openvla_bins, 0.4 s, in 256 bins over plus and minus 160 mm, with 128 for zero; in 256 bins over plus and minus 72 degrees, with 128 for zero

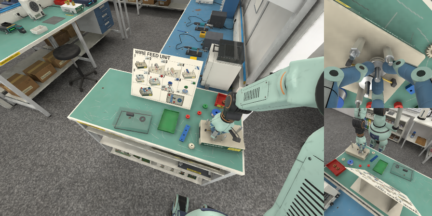R 273 126 676, -1 57 82, -98 -15 9, 16, tips 0 -15 146, 14 8 146, -15 8 146. Base. Camera 1525, 0 -58 -82

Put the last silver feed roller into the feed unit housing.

128 128 128 128 128 128 42 128 117 132 140 135 134 117 135 134 128 128 128
